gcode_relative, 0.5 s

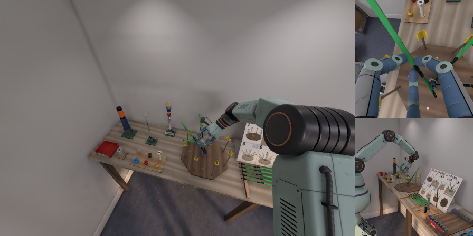R 481 207 191, -30 58 -76, 84 -22 -50, 19, tips 0 -21 147, 9 5 147, -19 10 147. Base. Camera 54 230 740, 72 18 -67, 24 -97 0

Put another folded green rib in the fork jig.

G91 G1 X7.1 Y34.2 Z-28.0 A-0.8 B7.3 C-8.0 S3.8
